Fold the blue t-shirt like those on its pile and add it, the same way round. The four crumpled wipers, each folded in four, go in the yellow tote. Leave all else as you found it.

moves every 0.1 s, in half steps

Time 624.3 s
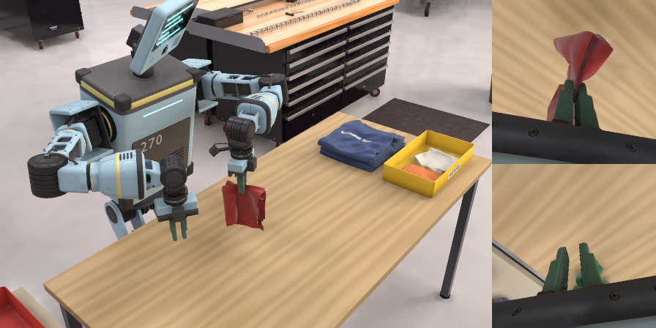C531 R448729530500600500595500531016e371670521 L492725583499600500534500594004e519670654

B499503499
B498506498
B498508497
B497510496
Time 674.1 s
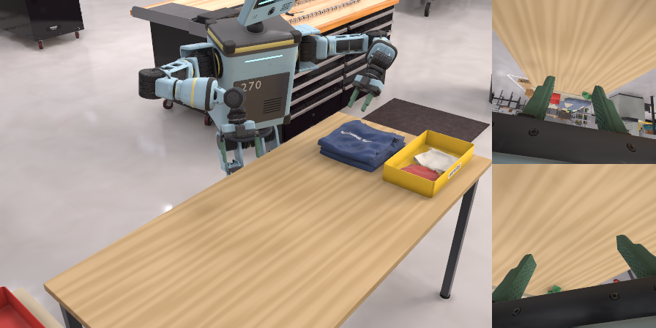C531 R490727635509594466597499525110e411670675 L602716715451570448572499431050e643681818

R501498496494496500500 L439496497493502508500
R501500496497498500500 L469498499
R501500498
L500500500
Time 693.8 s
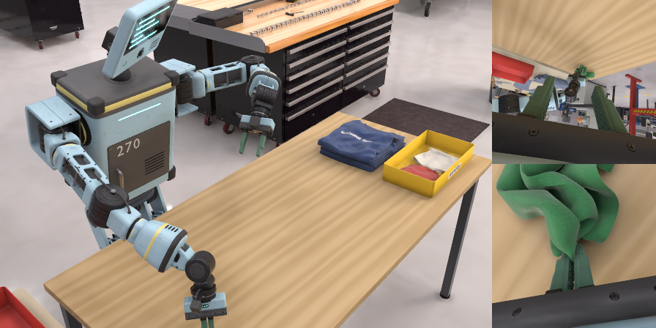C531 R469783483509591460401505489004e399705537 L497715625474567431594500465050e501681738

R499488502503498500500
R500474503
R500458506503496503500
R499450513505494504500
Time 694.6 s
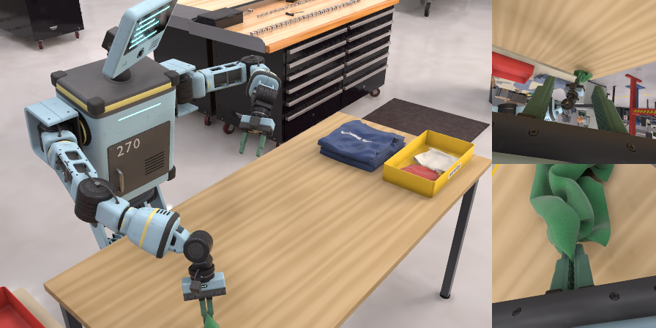C531 R469766487510593465401504484004e393694529 L497715624474567431594500465050e501681738

R500444516503496503500
R500440518504494501500
R498432520506494502500
R500426524507492504500e494454492
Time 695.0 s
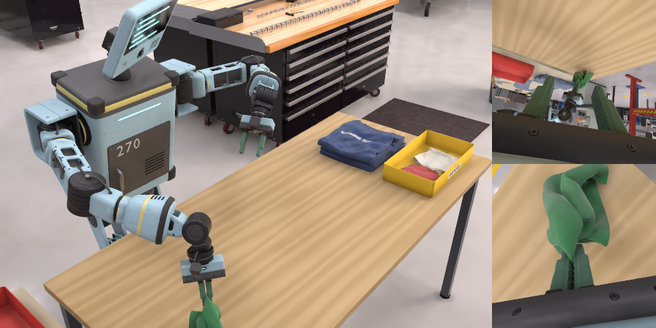C531 R469753491510594468402503480004e390687526 L497715624474567431594500465050e501681738

R502424525507492504500
R499426526507492504500
R499426528506494502500
R499424528505494504500
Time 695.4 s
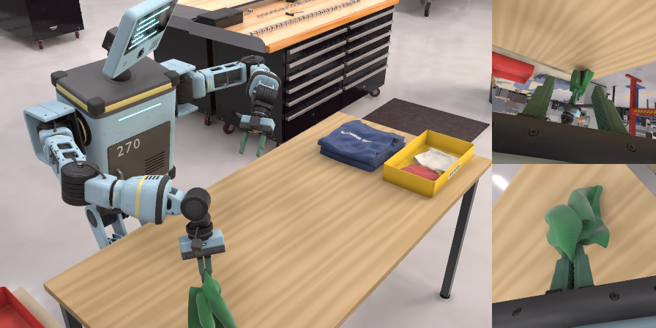C531 R469737497509596473403502475004e388677525 L497715624474567431594500465050e502681738

R500424530505494504500
R502426531506494502500
R499428531506494502500
R498426533507492504500
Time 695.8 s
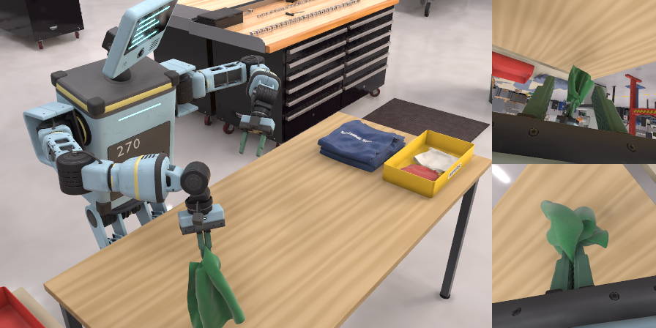C531 R469721503509597477404501471004e388670525 L497715625474567431594500465050e501681738

R500426537506492505500
R501430538506492505500
R500434543507490504500
R499434547507490504500
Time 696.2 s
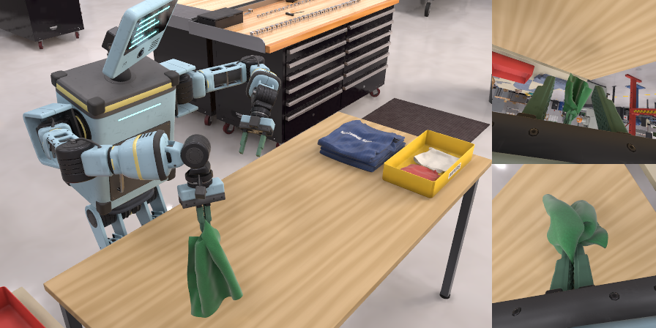C531 R469705512507598482407500464004e389662528 L497715625474567431594500465050e501681738

R499436550507492504500
R499438552507492504500
R499442555507490504500
R498446560509488505500
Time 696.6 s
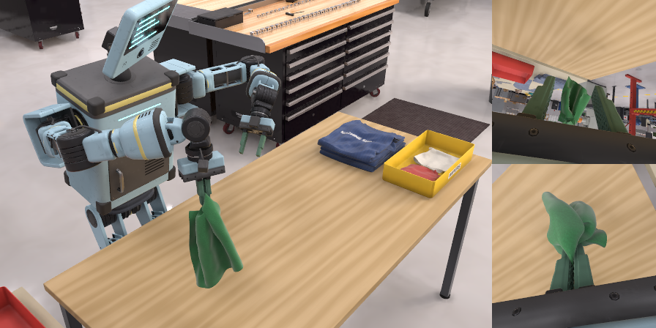C531 R469692523505599488409500458004e391656531 L497715625474567431594500465050e502681738

R498456565510488506500
R497468570510488506500
R499484574510488506500
R499494568509490505500
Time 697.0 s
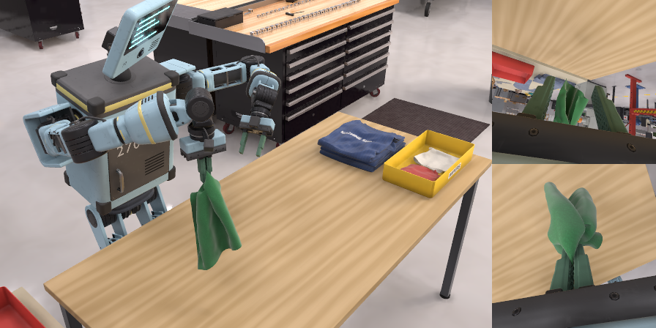C531 R469685538502600496414500450004e394652534 L497715625474567431594500465050e501681738

R499500555507492504500e508492509
R498500541506492502500e503486508
R500500521504496501500e500490506
hold
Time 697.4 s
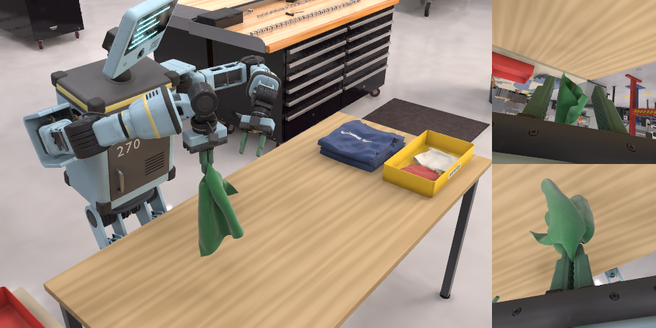C531 R469685547500600500416500445004e395651536 L497715625474567431594500465050e502681738

R500500500
hold
hold
hold
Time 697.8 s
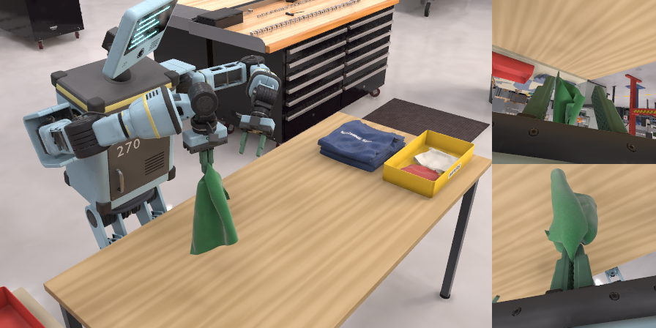C531 R469685547500600500416500446004e395650536 L497715624474567431594500465050e502681738

hold
hold
hold
hold
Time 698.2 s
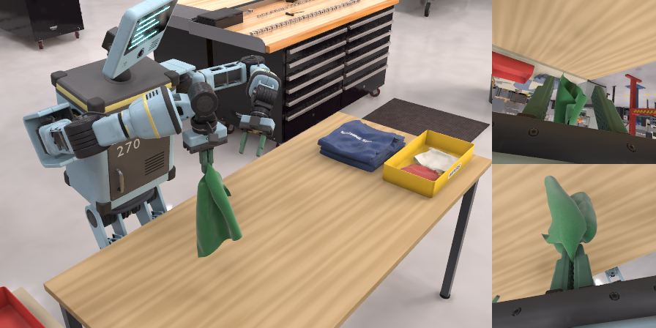C531 R469685547500600500416500446004e395650536 L497715624474567431594500465050e502681738

hold
hold
hold
hold
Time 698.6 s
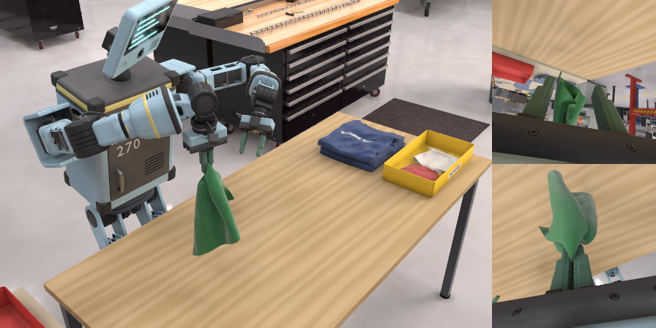C531 R469685547500600500416500446004e395650536 L497715625474567431594500465050e502681738

hold
hold
hold
hold
